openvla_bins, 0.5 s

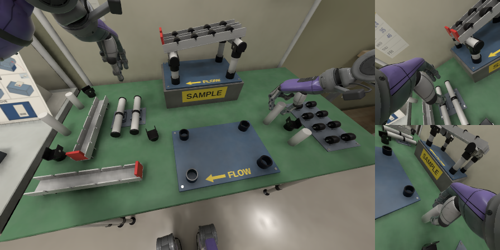R 335 -62 465, 0 61 79, -66 -60 46, 24, tips 15 25 125, 24 63 126, 6 64 125, -10 40 66. L -198 -163 374, 0 61 79, 20 78 -60, 48, tips 15 -15 124, 24 -78 125, 6 -79 125, -10 -40 66. Base. Head -11 52. Camera 1277, 0 -61 -79

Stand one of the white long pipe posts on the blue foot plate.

128 128 128 128 128 128 16 128 135 126 127 124 126 128 125 127 128 128 126 128 128 128 128 128 128 128 128 128 128 128 128 128 128 128 128 128 128 128 128 128 128 128 128
